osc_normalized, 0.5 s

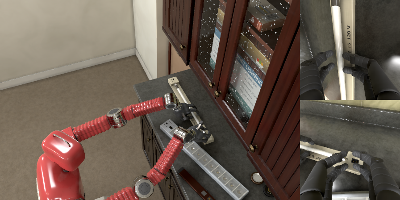R 886 -8 60, 75 23 -63, 31 -95 2, 12, tips 18 -14 147, 18 14 147, -18 14 146, -18 -12 146. L 878 171 11, 57 -3 -82, -82 5 -57, 23, tips 18 -10 134, 18 -49 146, -18 -49 146, -18 -10 131. Camera 260 -874 1546, 21 62 -75, 94 -35 -2

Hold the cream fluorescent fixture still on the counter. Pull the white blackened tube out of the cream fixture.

[0.003, 0.010, 0.099, 0.009, -0.039, 0.005, 0.81, 0.000, 0.000, 0.000, 0.000, 0.000, 0.000, 0.000, 0.000, 0.000, 0.000, -0.006, 0.006, 0.000, 0.005, 0.010, 0.000, 0.000, 0.000, 0.64, 0.000, 0.000, 0.000, 0.000, 0.000, 0.000, 0.000, 0.000, 0.000, 0.000, -0.017, -0.044]
